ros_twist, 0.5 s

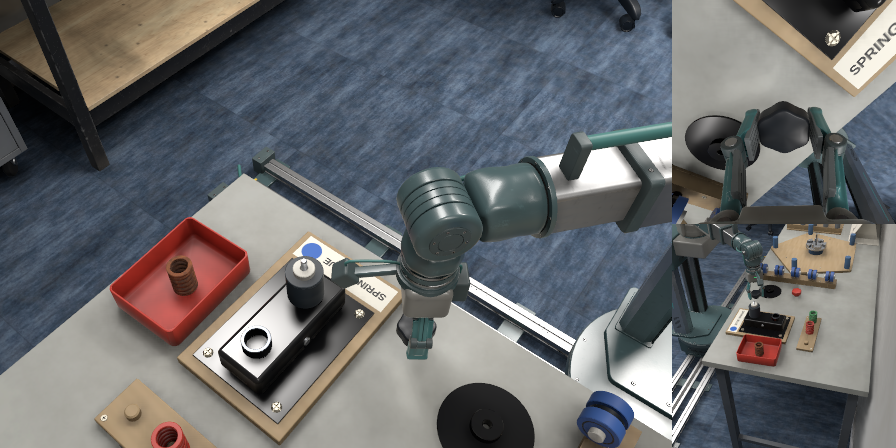R 523 -383 64, 1 0 -100, -79 -61 -1, 47. Camera 902 -216 782, -49 -38 -78, -61 79 0

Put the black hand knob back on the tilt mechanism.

twist: {linear: {x: 0.049, y: -0.167, z: 0.155}, angular: {x: 0.00, y: 0.00, z: -0.13}}
gripper: {position: 0.036}
